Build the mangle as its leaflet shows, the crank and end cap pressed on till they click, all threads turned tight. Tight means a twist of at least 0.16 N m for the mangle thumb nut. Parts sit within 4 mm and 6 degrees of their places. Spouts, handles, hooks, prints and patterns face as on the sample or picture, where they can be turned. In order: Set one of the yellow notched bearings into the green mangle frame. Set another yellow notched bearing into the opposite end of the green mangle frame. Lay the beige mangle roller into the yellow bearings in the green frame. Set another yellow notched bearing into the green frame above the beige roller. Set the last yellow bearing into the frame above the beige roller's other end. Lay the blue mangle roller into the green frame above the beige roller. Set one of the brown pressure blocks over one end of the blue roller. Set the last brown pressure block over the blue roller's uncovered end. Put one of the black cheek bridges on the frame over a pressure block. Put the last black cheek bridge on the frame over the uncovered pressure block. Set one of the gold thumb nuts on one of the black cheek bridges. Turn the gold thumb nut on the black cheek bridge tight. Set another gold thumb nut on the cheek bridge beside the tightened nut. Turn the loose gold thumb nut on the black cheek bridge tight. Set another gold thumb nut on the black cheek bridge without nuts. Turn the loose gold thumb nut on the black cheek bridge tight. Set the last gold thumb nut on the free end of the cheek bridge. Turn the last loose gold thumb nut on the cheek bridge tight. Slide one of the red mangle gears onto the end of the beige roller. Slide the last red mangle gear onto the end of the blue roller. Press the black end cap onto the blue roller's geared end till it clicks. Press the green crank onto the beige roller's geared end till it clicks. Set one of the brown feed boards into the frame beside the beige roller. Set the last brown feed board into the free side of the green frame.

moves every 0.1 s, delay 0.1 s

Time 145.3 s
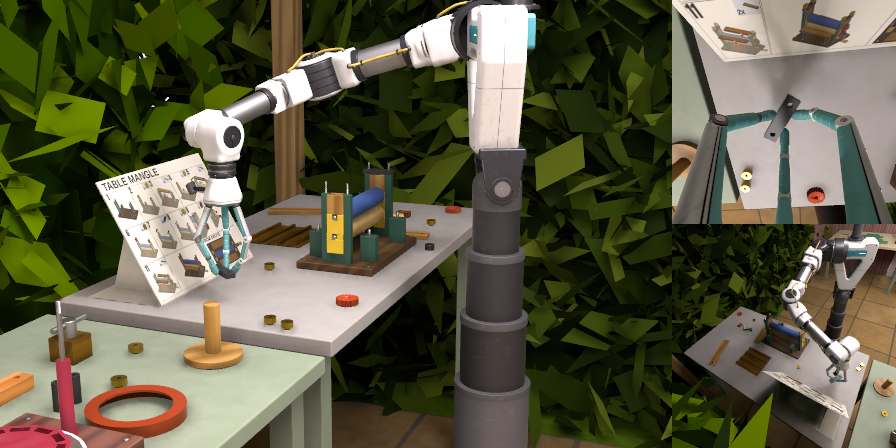C514 R442644732498600501582501557026t500480700i516510699m484511699e493547805

R548465541501486499500
R548465541501486499500
R548465541501487499500i495493498m505492498e533476552
R548465541501487499500e536475550
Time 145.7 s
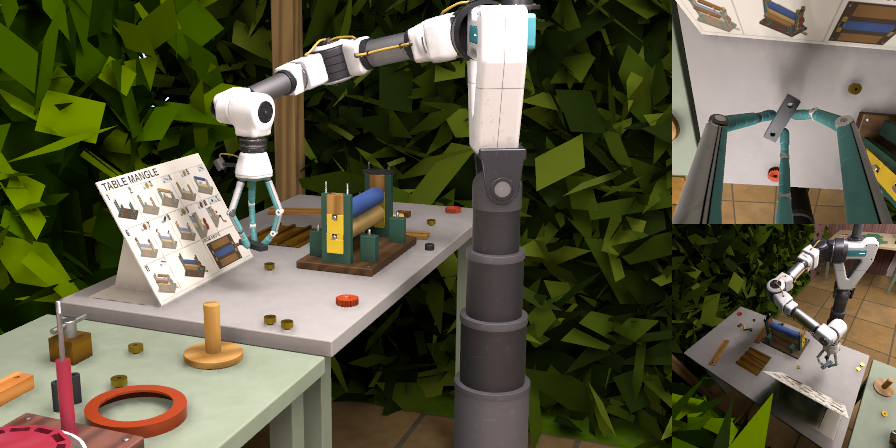C514 R459632748498600501571500571026t500480700i516510699m484510699e502540823

R548465541501487499500
R549465541501487499500
R548466541501487499500
R548465542501487499500
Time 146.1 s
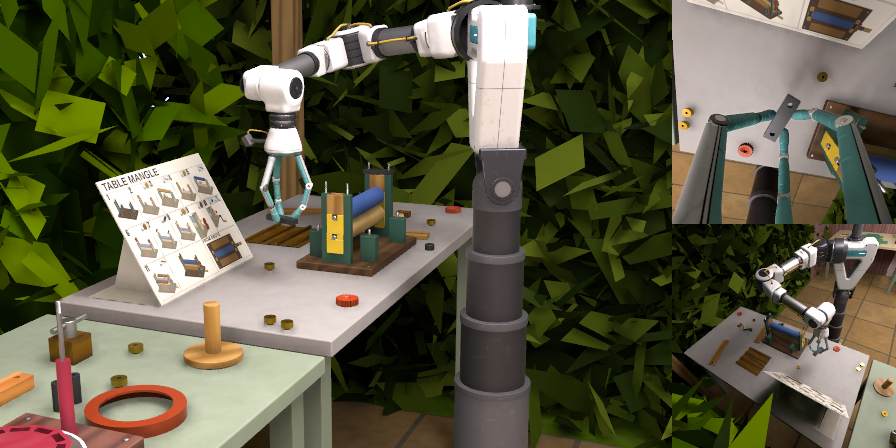C514 R472622760498600501561500579026t500480700i516510699m483510699e515532839

R548466541501486499500
R547465541501486499500
R545467538501487499500
R541471535501489499500
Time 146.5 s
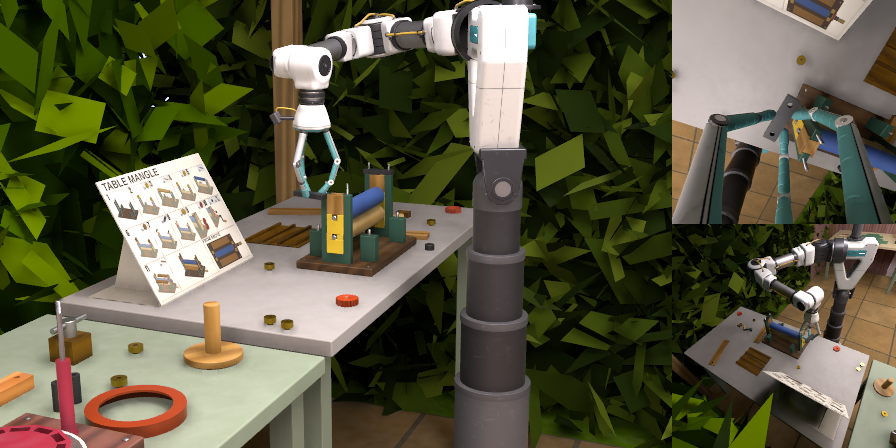C514 R487611775498600502548499588026t500480700i516510699m483510699e534527851

R533481526501491499500
R523491518501494499500
R513497509
R506500503
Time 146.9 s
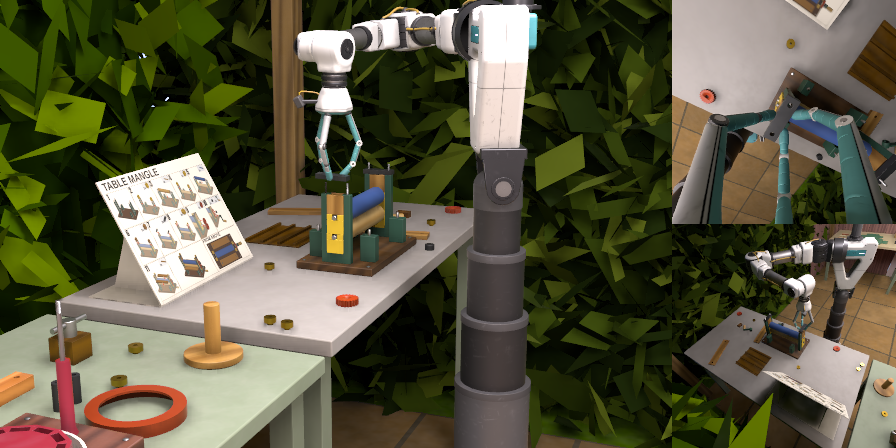C514 R497605784498600502539499592026t500480700i516510699m483510699e546526857

R502500500i496492498
R501500499
hold
hold
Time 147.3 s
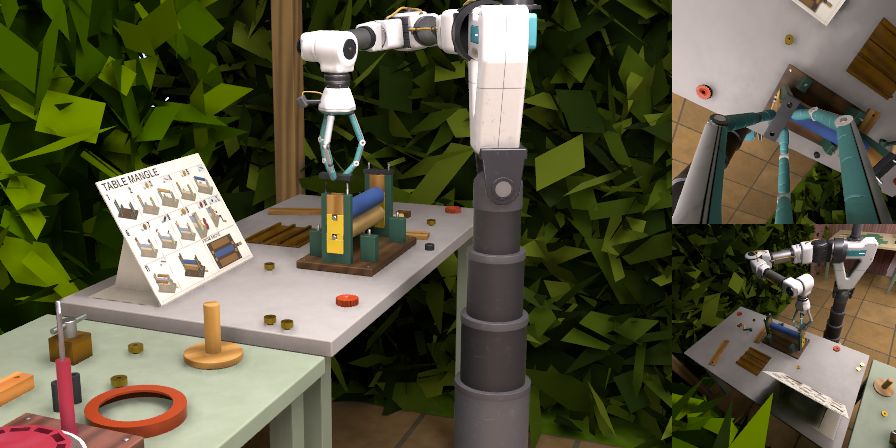C514 R498606785499600503539498592026t500479700i517509699m484510699e546526857

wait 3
R501501499499500499500
R501503499498501497500
R501506499
R501507499498501498500
